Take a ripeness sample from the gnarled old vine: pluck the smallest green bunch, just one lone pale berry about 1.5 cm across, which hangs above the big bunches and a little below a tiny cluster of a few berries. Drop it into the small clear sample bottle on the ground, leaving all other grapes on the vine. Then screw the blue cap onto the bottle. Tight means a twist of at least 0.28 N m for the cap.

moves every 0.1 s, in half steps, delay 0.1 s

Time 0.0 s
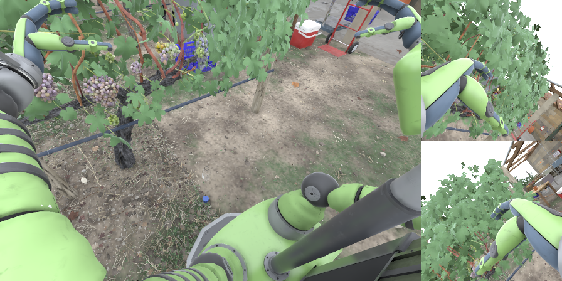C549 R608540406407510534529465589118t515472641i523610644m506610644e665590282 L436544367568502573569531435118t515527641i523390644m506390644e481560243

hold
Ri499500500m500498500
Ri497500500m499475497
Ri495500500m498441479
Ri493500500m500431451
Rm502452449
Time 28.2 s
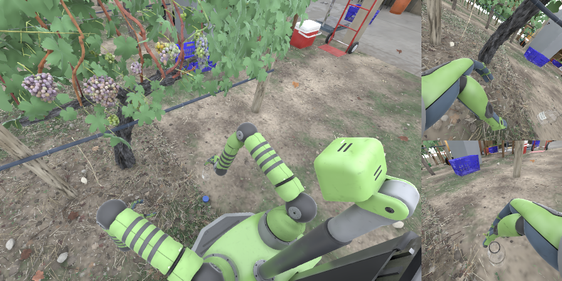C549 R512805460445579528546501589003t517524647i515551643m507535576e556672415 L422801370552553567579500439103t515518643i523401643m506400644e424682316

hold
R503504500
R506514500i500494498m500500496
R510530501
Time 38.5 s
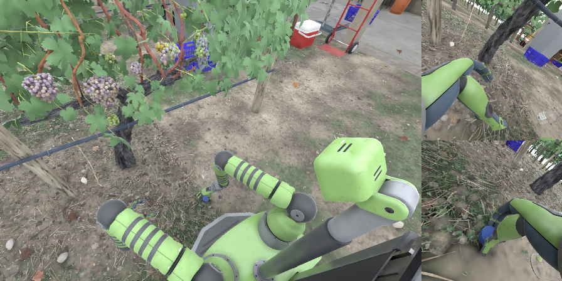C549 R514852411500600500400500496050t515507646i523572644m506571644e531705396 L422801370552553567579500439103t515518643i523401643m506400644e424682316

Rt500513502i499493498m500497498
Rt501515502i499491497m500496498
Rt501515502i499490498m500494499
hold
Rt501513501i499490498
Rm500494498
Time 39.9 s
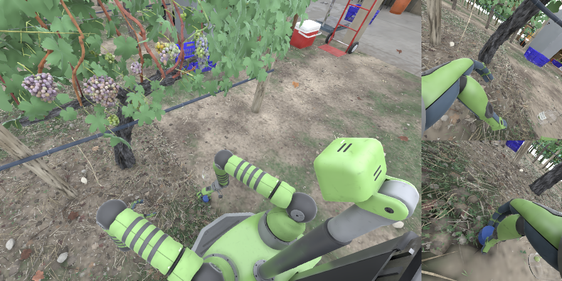C549 R514849411500600500400500495047t515509646i523571644m506571644e530701395 L422801370552553567579500439103t515518643i523401643m506400644e424682316

R495418524501478496500e494428495 L538506538499504502500e508504515
R491412532501468493500e495426493 L564512564499506502500e526510544
R491412540502460491500e495428490 L582514582499506502500e537512558
R489410546504454490500e493434486 L597518598499508502500
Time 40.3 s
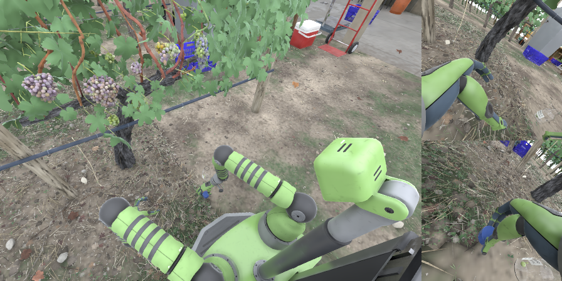C549 R513836415503600502402503481047t515509646i523571644m506571644e529690394 L430803378554553565577500437103t515518643i523401643m506400644e427683321

R488410550504452490500 L604520603497508503500
R488412550504452490500 L607520609497508503500
R489412549504452490500 L610520609497508503500
R488412550504452490500 L608520610499508502500
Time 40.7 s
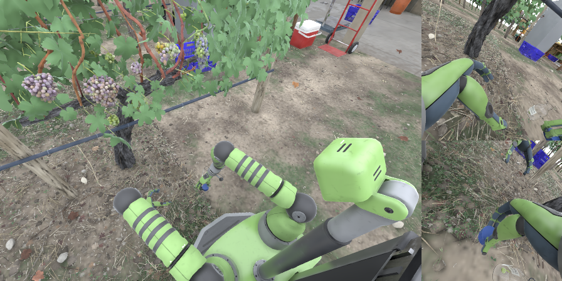C549 R511822423507600505411509456047t515509646i523571644m506571644e528680392 L447807394556555562574500433103t515518643i523401643m506400644e435685332

R489416552505452488500 L610520609499508502500
R487426563505454488500 L607520609499508502500
R485442575506456490500 L607520609497508503500
R481462595505458491500 L607522609497508503500
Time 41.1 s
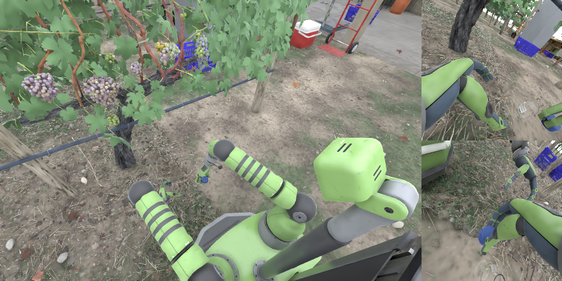C549 R509810433511599511426515435047t515510646i523571644m506571644e527677390 L464810412559556559571500430103t515518643i523401643m506400644e446690343

R478480608507460492500 L605522608497508503500
R478494611507464492500 L604524603499506502500
R479502604507468495500 L599530597499506502500
R484504582505476497500 L593540589
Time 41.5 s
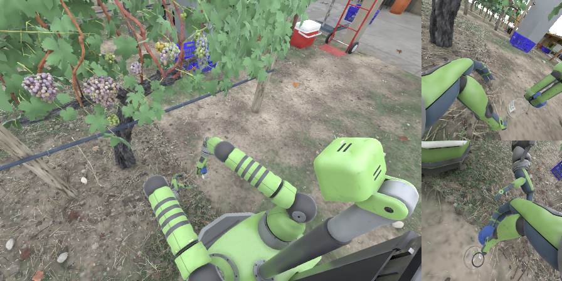C549 R506808450513598516441520422047t515510646i523571644m506571644e530687395 L480815428560557556568500427103t515518643i523401643m506400644e458695351

R488504559504484498500 L585550579
R494502532 L579558571
R497500516503496500500 L574562567502500501500
R499498504 L569560560
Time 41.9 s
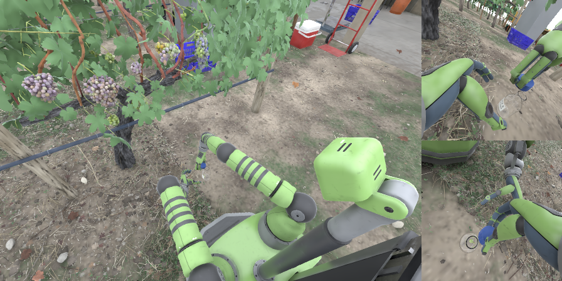C549 R504808458512598518447522418047t515510646i523571644m506571644e533693399 L493823440561557555567499426103t515518643i523401643m506400644e469706356

L560554553
L547542541
L533528529
L518516516
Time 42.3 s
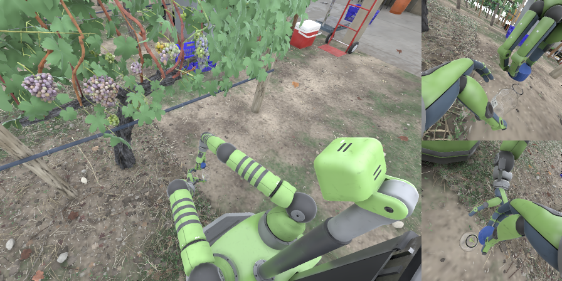C549 R504808458512597519448523418047t515510646i523571644m506571644e533693399 L502831448561557555567500426103t515518643i523401643m506400644e477717358

hold
hold
hold
hold
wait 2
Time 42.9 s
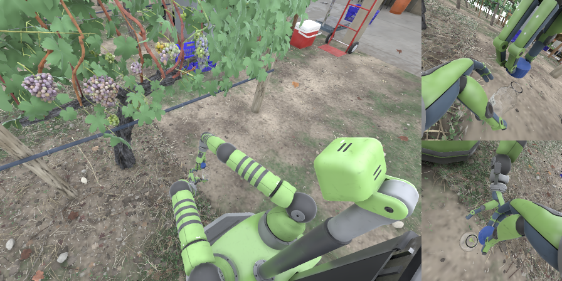C549 R504808458512597519448523418047t515510646i523571644m506571644e533693399 L503832449561557555567500426103t515518643i523401643m506400644e478718358

hold
L497498500
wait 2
L500498500
hold
Rt502513501
L503500503
L509506508
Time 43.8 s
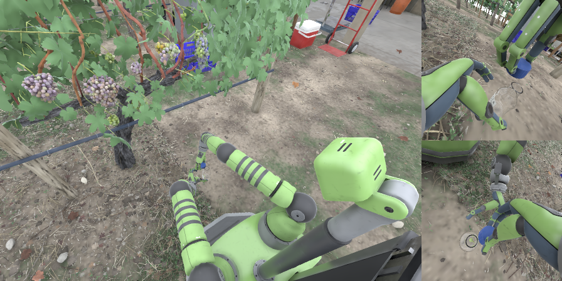C549 R504808458512597519448523418047t515509646i523571644m506571644e533693399 L502832449561557555567500426103t515518643i523401643m506400644e478718358

L520516517
L534528527
L542536534
L545538537
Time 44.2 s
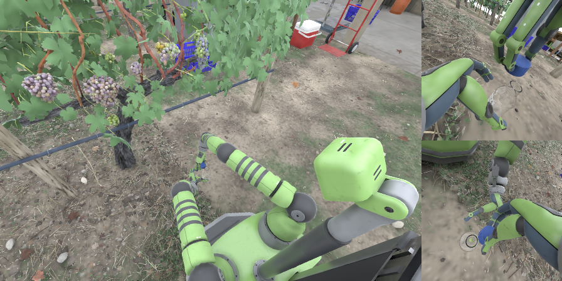C549 R504808458512597519448523418047t516509646i523571644m506571644e533693399 L506835452561557555567500426103t515518643i523401643m506400644e483724357

L541536535
L536532532
L530526526
L523518520
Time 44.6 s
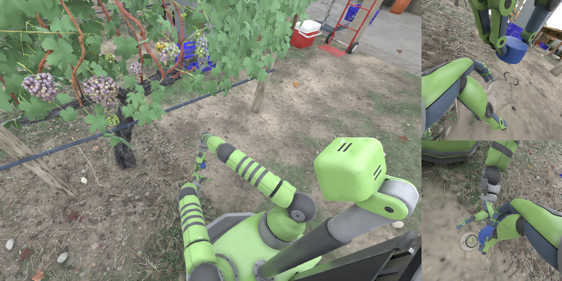C549 R504808458512597519448523418047t516509646i523571644m506571644e533693399 L511841457561557555567500426103t515518643i523401643m506400644e488731356

L515510513
hold
hold
hold
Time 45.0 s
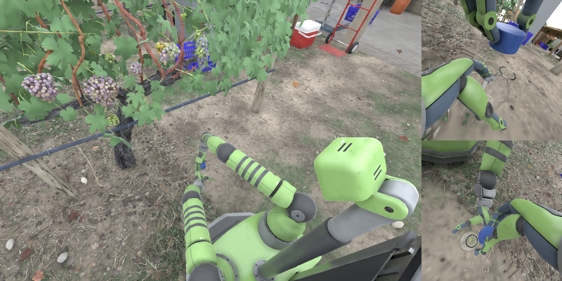C549 R504808458512597519448523418047t516509646i523571644m506571644e533693399 L514843460561557555567500426103t515518643i523401643m506400644e492737354

hold
Lt500496502i500506501m500505500
Rt500513502
Lt500497502i500506500m500505500
Li500504500m500505500
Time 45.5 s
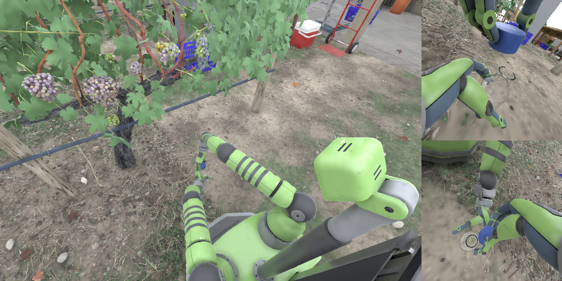C549 R504808458512597519448523418046t515510647i523571644m506571644e533693399 L515843460561557555567500426094t515515645i523406644m506405644e492737354

Lt500495499i500504500m500505500
Lt500494498i500505500m500505500
Li500505500m500505500
Li500505500m500505500
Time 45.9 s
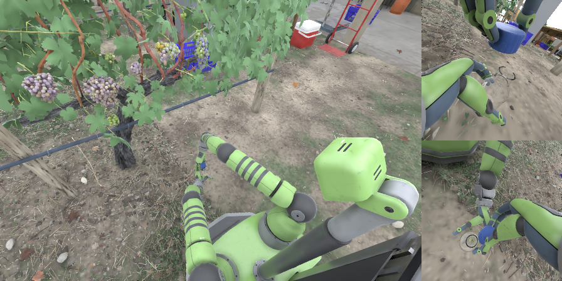C549 R504808458512597519448523418046t515510647i523571644m506571644e533693399 L514843460561557555567500426086t515512645i523412644m506411644e492737354

Lt500496499i500505500m500505500
L500498500t500501500i500505500m500501500
Lt500499500i501500500
Lt500489503i500506499m500504499
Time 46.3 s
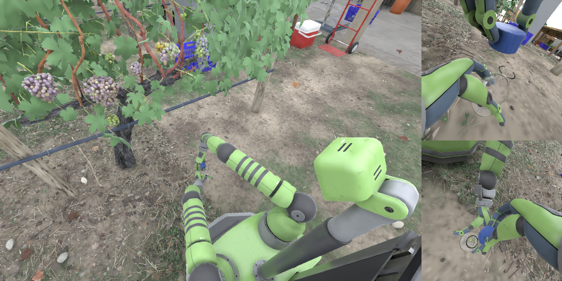C549 R504808458512597519448523418046t515510647i523571644m506571644e533693399 L514843460561557555567500426082t515512643i523416644m506413644e492737354

Lt500477505i499512498m500507498
Lt501469506i498519497m500511498
hold
Lt501475505i498520497m500512498
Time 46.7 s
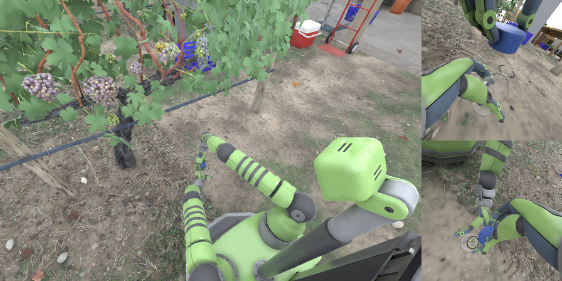C549 R504808458512597519448523418046t515510647i523571644m506571644e533693399 L514843460561557555567500426075t515504645i523416644m506412644e492737354

Lm500513497
Lt500478503
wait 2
R511510502
R522522506
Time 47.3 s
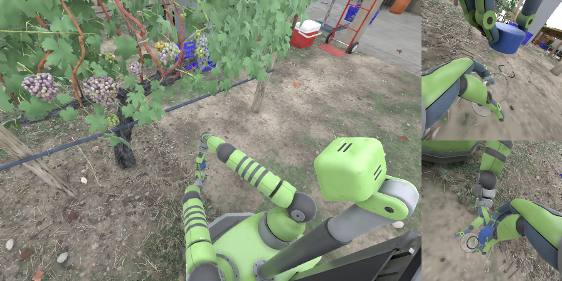C549 R504808458512597519448523418046t515510647i523571644m506571644e533693399 L514843460561557555567500426074t515504646i523416644m506413644e492737354

R533534508
R537538509
R532536506
R523532504
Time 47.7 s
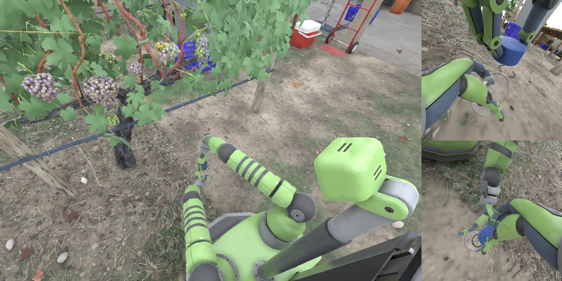C549 R508813459512597519448523418046t515510647i523571644m506571644e534696401 L514843460561557555567500426074t515504646i523416644m506413644e492737354

R513524503
R509516505
R506508508
R505502510497502503500 Lt500479503m500512498
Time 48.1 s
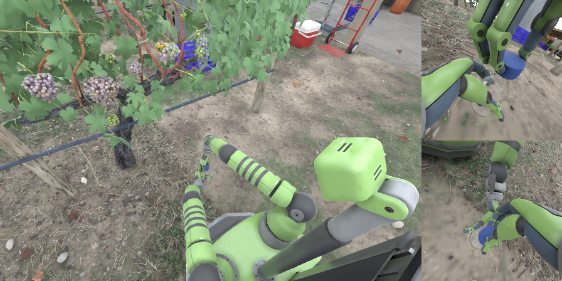C549 R511818460512597519448523418046t515510647i523571644m506571644e536699402 L514843460561557555567500426074t515504646i523416644m506413644e492737354

R508502512486502509500
R509504514476502516500
R509508514470500519500t499512501m501495499
R509510511470500519500
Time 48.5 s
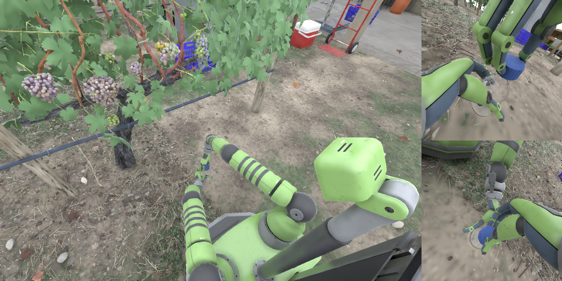C549 R512818462509599513446516417046t515510647i523571644m506571644e540703406 L514843460561557555567500426074t515504646i523416644m506413644e492737354

R506510505
R502508501489500509500
R498506499
Rt502512501
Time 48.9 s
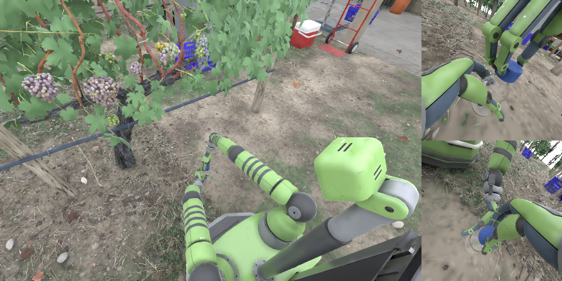C549 R512820462500600500446500416047t513510647i523571644m507571644e551714412 L514843460561557555567500426074t515504646i523416644m506413644e492737354

hold
R501498498
hold
Lt500480503
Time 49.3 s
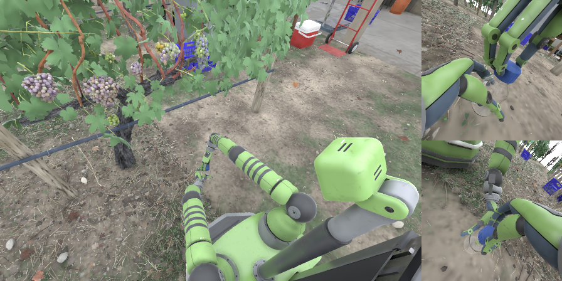C549 R512821462500600500446500416047t514510646i523571644m507571644e551714412 L514843460561557555567500426074t515504646i523416644m506413644e492737354

hold
R500502500
R500510500
R501514498500512500500
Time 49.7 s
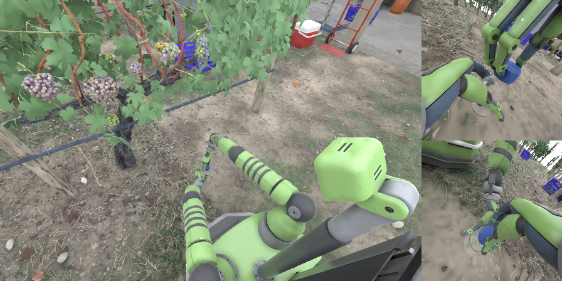C549 R512821462500600500446500416047t514510646i523571644m507571644e551714412 L514843460561557555567500426074t515504646i523416644m506413644e492737354

R501514498500536500500
R501512498501564498500
R503510497501586498500
R503506497501598498500 Lt500481503m500512499
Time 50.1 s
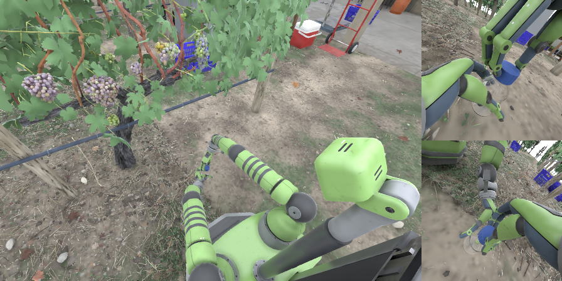C549 R512822462499600500430499428047t515509646i524571644m507571644e550711412 L514843460561557555567500426074t515504646i523416644m506413644e492737354

R504504495501604498500t502513502m499495499
R502504494501606498500
R502504494501608498500
R501502493500608500500
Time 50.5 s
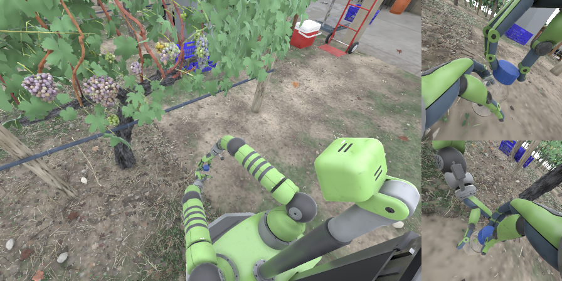C549 R512822462500600500401500483047t516509647i523571644m506570644e546693411 L514843460561557555567500426074t515504646i523416644m506413645e492737354

R500502494500606500500
R500502494500606500500
R500502494500606500500 Lt501482503
R500502494500606500500
